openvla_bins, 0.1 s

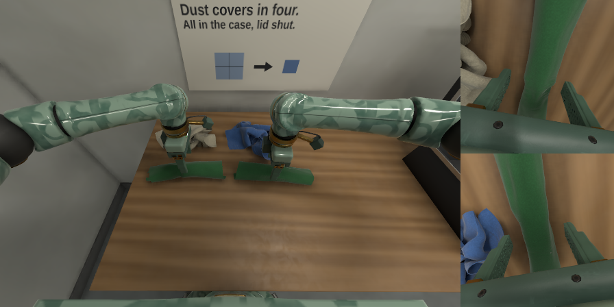R 133 36 543, 0 62 79, -7 79 -61, 72. L -143 20 558, 0 67 74, 1 74 -67, 71. Base. Head 0 52. Camera 517, 0 -62 -78

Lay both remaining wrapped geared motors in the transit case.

128 128 128 128 128 128 168 128 128 128 130 128 128 164 128 128 128 128 128
